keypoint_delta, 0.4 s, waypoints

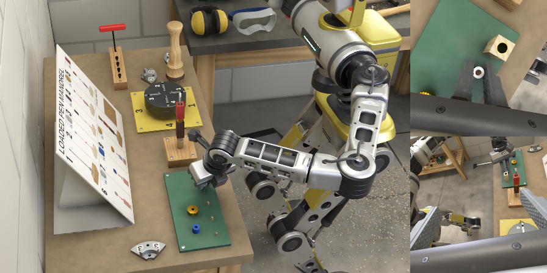R -20 755 1430, 37 54 -76, -92 11 -37, 110. L 28 1109 1069, -20 92 34, 87 0 50, 15. Base. Camera 1146, 2 66 75, 100 -3 0

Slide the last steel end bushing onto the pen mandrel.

R500500500 L500405522470501486500501494 B500500500
